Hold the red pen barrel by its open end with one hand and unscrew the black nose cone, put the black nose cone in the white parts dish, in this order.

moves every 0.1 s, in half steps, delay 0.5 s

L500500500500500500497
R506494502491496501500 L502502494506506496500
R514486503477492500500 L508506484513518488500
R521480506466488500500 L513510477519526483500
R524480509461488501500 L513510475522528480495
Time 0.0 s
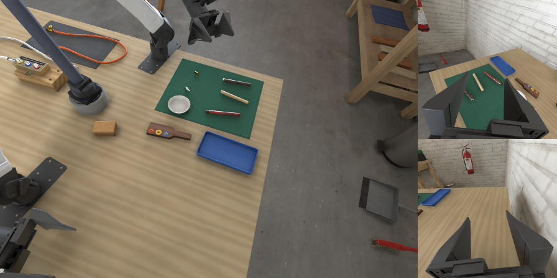C561 R445621253594529484490479403075 L519607393549531418414502449075

R522484515461488501500 L513512475525528479500
R521484518461486501500 L512514473525528479497
R522482521461486501500 L513514471523528479500
R522480521461486501500 L513516471523530479497
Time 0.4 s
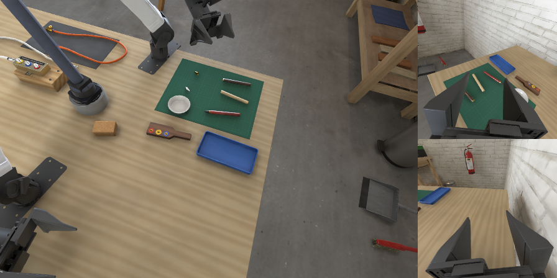C561 R446619253595528485493473404075 L519608392546532417412506454072

R520478520459488502500 L513518471525530479500
R520474520459488502500 L513518471525530479500
R521470523455486501500 L513516471523530479500
R519474524456486499500 L512518473522528480495
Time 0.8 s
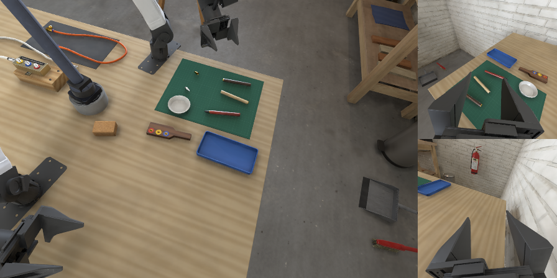C561 R451614256596523487502446416075 L522611386533540414406525475064

R518480526458486499500 L508518471524528481500
R518482526458486499500 L504520472523530483497
R519480528458486499500 L504520472523532483500
R519482528458486499500 L506518472523530483497
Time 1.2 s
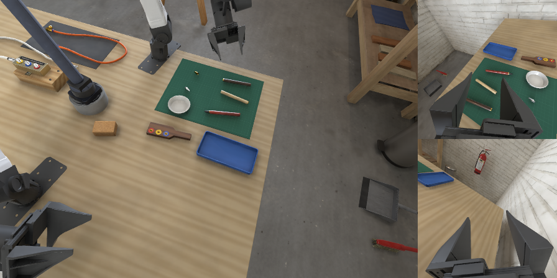C561 R455610261597521490509427432075 L524614380522549416408540499061

R519484530458486499500 L506518472522530480500
R517486530458486499500 L505518474522530480500
R516486531460486500500 L505520474524530481500
R514486531460486498500 L508518473524530481495
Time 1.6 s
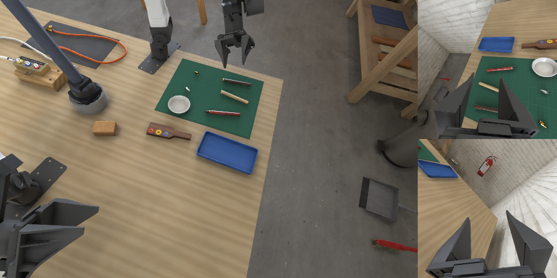C561 R459608266598519494514412455075 L526617374514558420416550522053

R514486533460486498500 L508520473524532481500
R514488531460486500500 L507522475523530483497
R512488526468490499500 L506524477523530483500
L508524479524532481500
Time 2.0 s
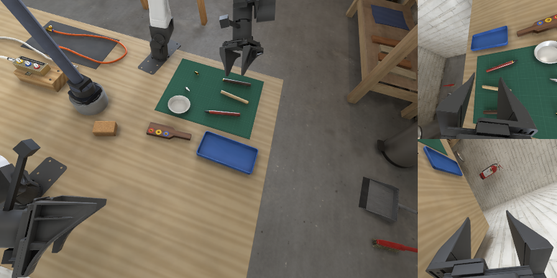C561 R462605272598518499517403482075 L528621368508568427429555544050

R502496505496498501500 L508524479524532481500
L506524479524530481495
L506526479524530481500
L509528482524532481497
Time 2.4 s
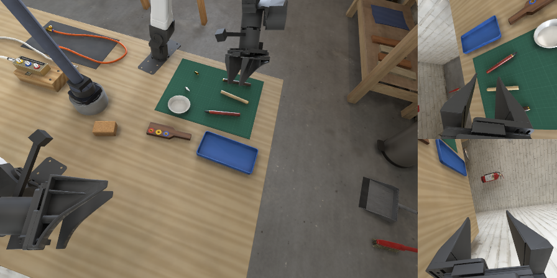C561 R465604278598517504517402509075 L530624363504577437447555564042

L511528483524530481500
L513530483524530481500
L510530484521530482500
L509528488521528484500
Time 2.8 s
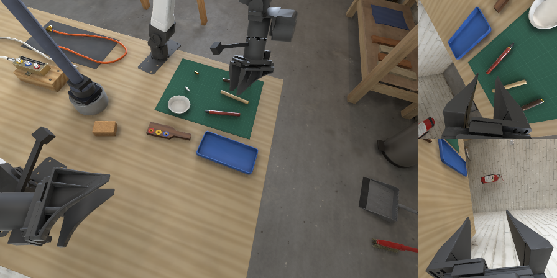C561 R465604279598517504517402513075 L532629358504585448467550580037

L505522491517520487500
L504514495510512491500
L503508499
L503506499503504499500
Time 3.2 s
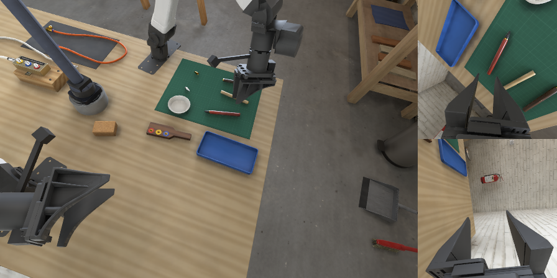C561 R465604279598517504517402513075 L534634354506592461491540591034

hold
L503506499
L503504499503502499497
L501518498
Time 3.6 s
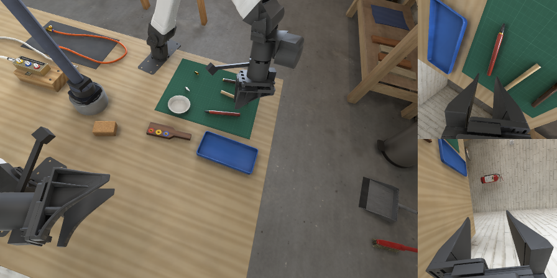C561 R465604279598517504517402513075 L534637353509594468504532595034

L499540497
L497554497
L496556499501502503495
L496548499
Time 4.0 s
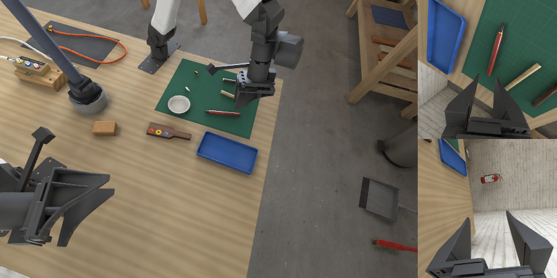C561 R465604279598517504517402513075 L534638353509594468505532595033

L494540500
L493530502
L494526500502500501474
hold
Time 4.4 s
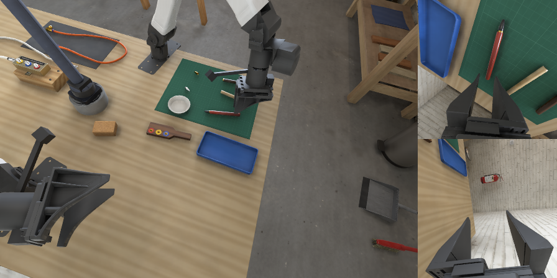C561 R465604279598517504517402513075 L535644352510594468505532595026

L492524504
hold
hold
hold
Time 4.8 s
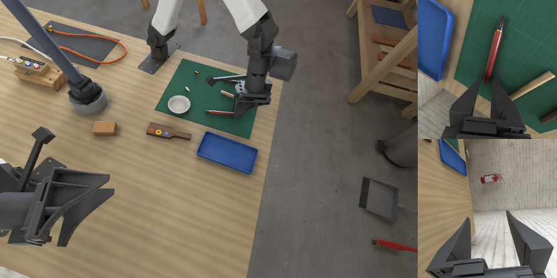C561 R465604279598517504517402513075 L535648352510594468506532595015

R503490510483496500493 L488482487502500505500
R506484519468490501487 L481444472501498509500
R511486528461486501500 L474430454497492514500
R512492532462486499493 L470440442489486517500
R513496535460486498500 L464450436486482520500
R514500533460486500493 L459456432485482522500
R515494533460486500500 L458460427485484524500
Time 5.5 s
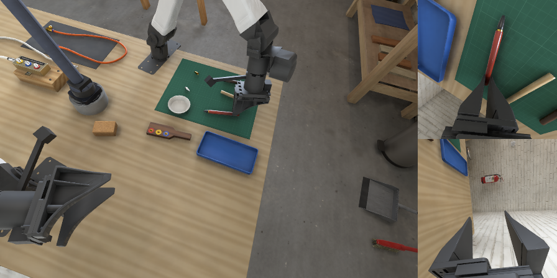C561 R466603280598518505517403519062 L533646351508595468505532595010

R515496535461488501493 L457464425486484527500
R516498538461486501500 L455470424488484527500
R517500536461486501494 L453476425488484527500
R517498534460486500500 L454480428488484526500
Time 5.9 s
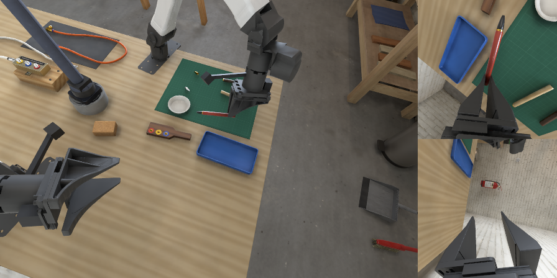C561 R468603286598520509513412545048 L527635340499593463491536593010

R518500532460486500493 L456484433487484525500
R521502531461486501500 L463486439488486521500
R521504531461488501500 L469494452491490518500
R523504530460488500500 L477502470495494513500
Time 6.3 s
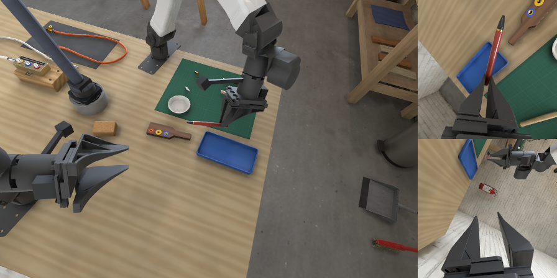C561 R472602293597522513508427568035 L519628326489588454475542587010

R525504526460486498500 L484506486498496510500
R528504521463486497500
R528502517465488496500 L492508497
R522498510476492495500
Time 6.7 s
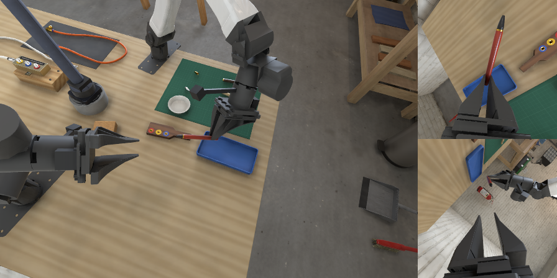C561 R475603300595526516501447585028 L511625314483582446460544580010

R513492505489496496500
R509490503
R508488503497500497500
hold
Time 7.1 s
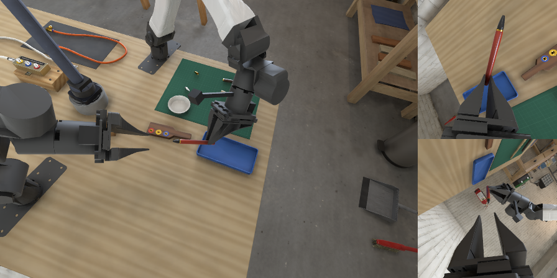C561 R480606304593532517493470595028 L510624312481581444456544578010

hold
R516506504511504498500
R530522507524510498500
R539530510532512499500
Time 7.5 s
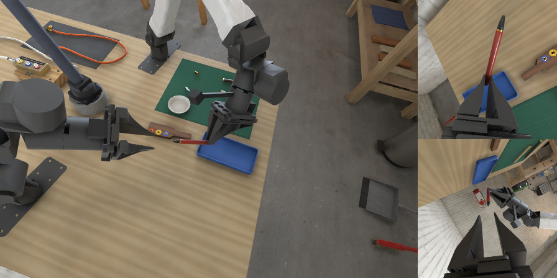C561 R481607305593533517490478597028 L510624312481581444456544578010

R540526508537516503500
R528518504559530513500
R513512500585544523500
R505504498599554528500
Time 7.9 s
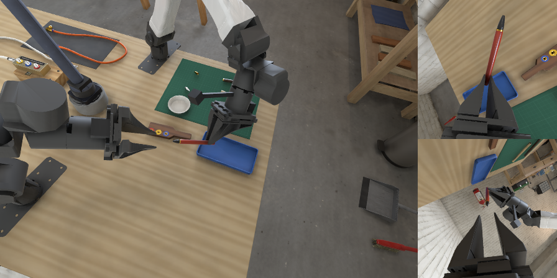C561 R483607306594531517491474596028 L510624312481581444456544578010

R506502496600556528500
R506500496602556529500
R508496495595552526500
R507494494564538517500
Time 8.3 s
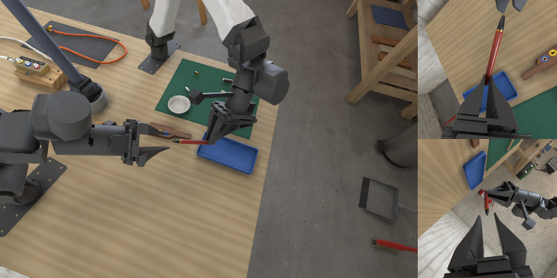C561 R489611308594531513507443582028 L510624312481581444456544578010

R507494494531520507500
R504496495510508502500
R503496497
hold
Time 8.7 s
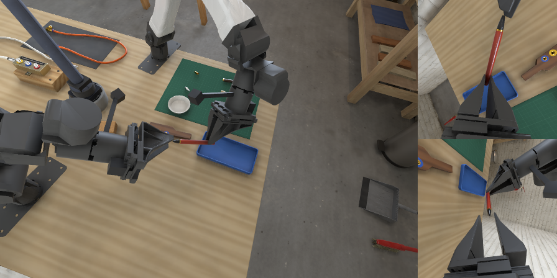C561 R489613308590544505542411518028 L510624312481581444456544578010

hold
R510500502511508504496
R516504508523514508500
R518506509529516508500
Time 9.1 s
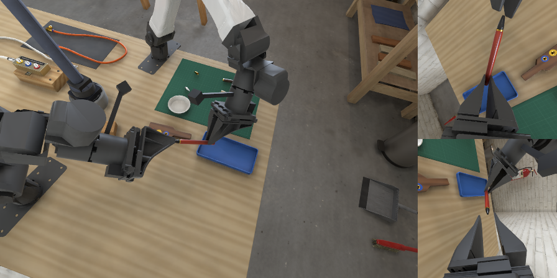C561 R490612308588548504548412494028 L510624312481581444456544578010

R516502510527514508500
R514498507518510504500
R511496506510506502500
hold
hold
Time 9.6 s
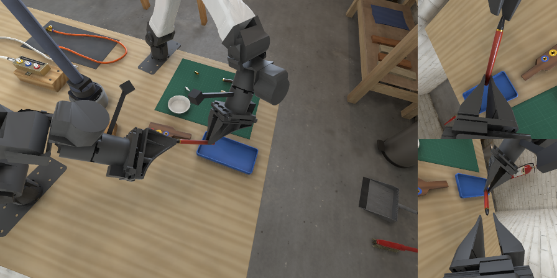C561 R491613308587550504550415486024 L510624312481581444456544578010

hold
R504494506498502499500
R504492508496502499476
R504492506
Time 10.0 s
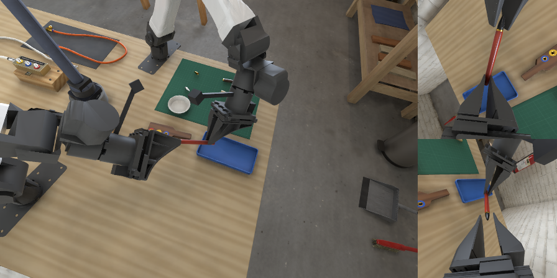C561 R493614310585553504552419471024 L510624312481581444456544578010

hold
hold
hold
hold
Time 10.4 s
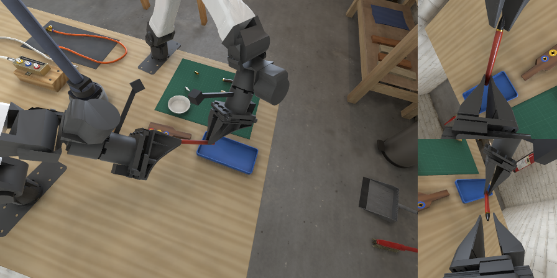C561 R493614310585553504552419471024 L510624312481581444456544578010

R502498501486494497500
R501500498469484491500
R500502500440468484500
R499500502417454478500
R497500501403448473500
R497500503401446472500
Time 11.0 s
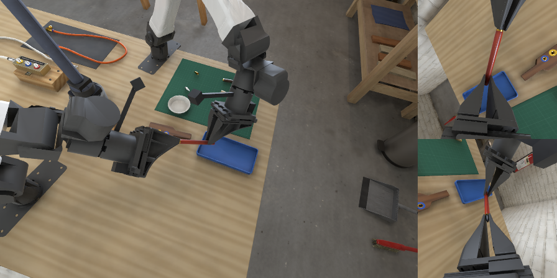C561 R493614310585553503551419472008 L510624312481581444456544578010

R499498504400446472500
R499498504399444474500
R498496506399444474500
R500496506399444474500
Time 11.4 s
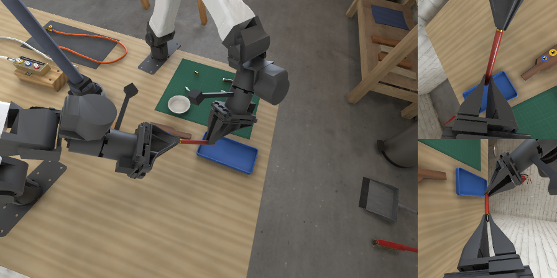C561 R493614310590544502542412522008 L510624312481581444456544578010

R499496508399444474500
R498496510399442474500
R498494510399442474500
R496494511399442474500
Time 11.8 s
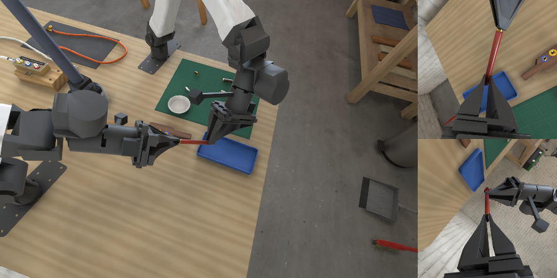C561 R494613310595531511508447584008 L510624312481581444456544578010

R496496511401442474500
R496496511398442475500
R496498511398442475500
R497498509398442475500
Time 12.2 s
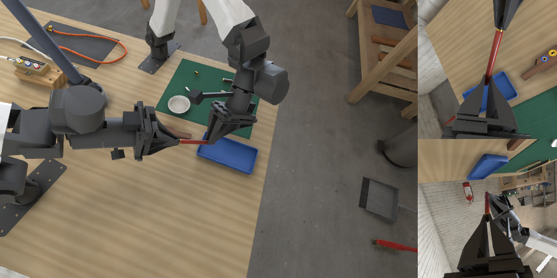C561 R494613309593527524474506596008 L510624312481581444456544578010

R497500509398444475500
R497500508400446476500
R498502506418454480500
R499504504443466488519
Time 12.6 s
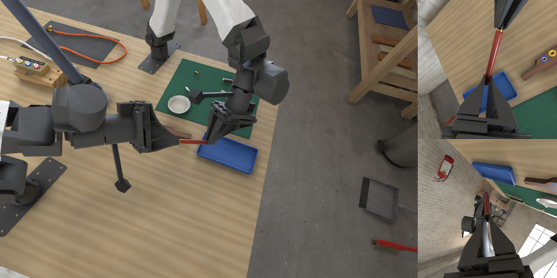C561 R494612310587532538452569554008 L510624312481581444456544578010

R497506503479486499500
R496506505514506507500
R499500502554528516500
R501496498583544522500
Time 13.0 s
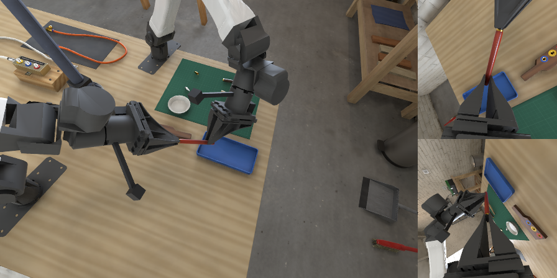C561 R494612310578547541463588470008 L509624312481580444456544578010

R498498499599552526500
R496502501603552527500
R497502497603554527500
R497500497604554525500
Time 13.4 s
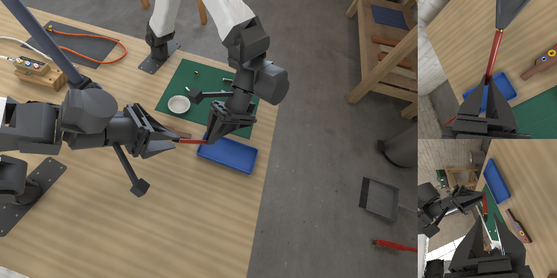C561 R493612311577549541465586462027 L509624312480581444456544578010

R498498493602556525500
R498500493602556525500
R499496496602556525500
R499496496604556525500
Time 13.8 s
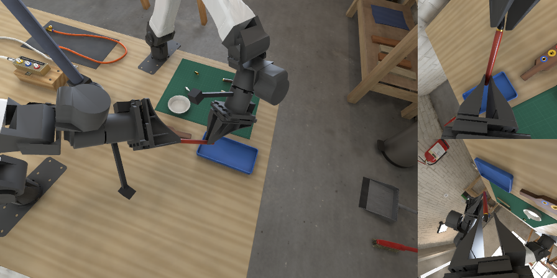C561 R494612310583538541450583526027 L509624312480581444456544578010

R501494496602556525500
R502492494602556525500
R502492494601556526500
R505488493599556526500
